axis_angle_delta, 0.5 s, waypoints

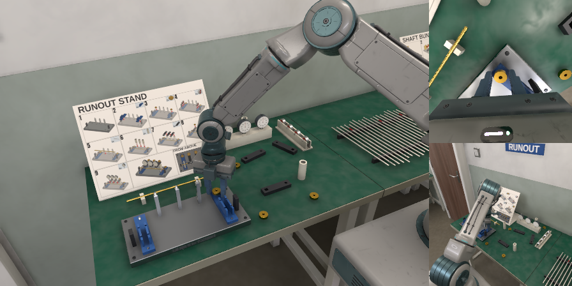R 515 334 43, 1 0 -100, -66 -75 0, 34. Base. Camera -145 560 668, 79 -28 -55, -37 -93 -6

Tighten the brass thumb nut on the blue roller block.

position: 0.0 -0.1 0.0; rotation: 0.00 0.00 1.00 61.6; gripper: 0.0
base: 0.0 0.0 0.0
